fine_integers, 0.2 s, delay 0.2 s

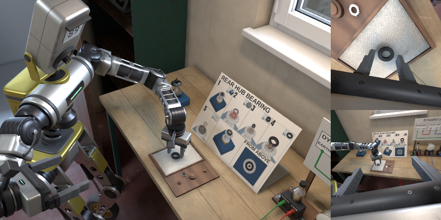R 321 -373 441, 47 84 -26, 88 -46 10, 110. L 452 105 35, 0 0 -100, -98 19 0, 47. Base. Camera 664 -742 1019, -22 73 -65, 96 29 0
32144,-37335,44116,-17783,-11732,-14498,11000,45223,10498,3522,19985,-24233,-68,4743,0,0,0

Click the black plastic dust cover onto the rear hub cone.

32139,-37338,44116,-17782,-11733,-14498,11000,45218,10492,2789,19978,-24250,-53,4743,-7,0,1
